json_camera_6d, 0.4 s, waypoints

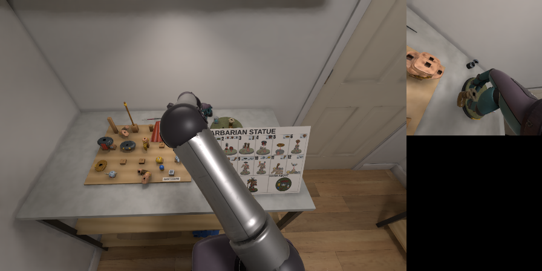R 0 -73 929, 25 69 68, 22 -73 65, 24, tips 14 27 124, 25 65 125, 6 67 125, -10 43 56, -22 42 51. Base. Camera 759, 0 -66 -75
{"arm": {"position": [0.000, -0.073, 0.929], "rotation": [-0.943, 0.016, 0.332, 0.216, -0.728, 0.651], "gripper": 0.024, "thumb": [0.014, 0.027, 0.124], "index": [0.025, 0.065, 0.125], "middle": [0.006, 0.067, 0.125], "ring": [-0.010, 0.043, 0.056], "little": [-0.022, 0.042, 0.051]}, "base": [0.000, 0.000, 0.000]}

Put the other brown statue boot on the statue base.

{"arm": {"position": [0.095, -0.106, 0.944], "rotation": [-0.942, 0.008, 0.335, 0.225, -0.728, 0.648], "gripper": 0.010, "thumb": [0.017, 0.051, 0.116], "index": [0.022, 0.052, 0.121], "middle": [0.006, 0.057, 0.121], "ring": [-0.010, 0.042, 0.056], "little": [-0.021, 0.041, 0.051]}, "base": [0.000, 0.000, 0.000]}
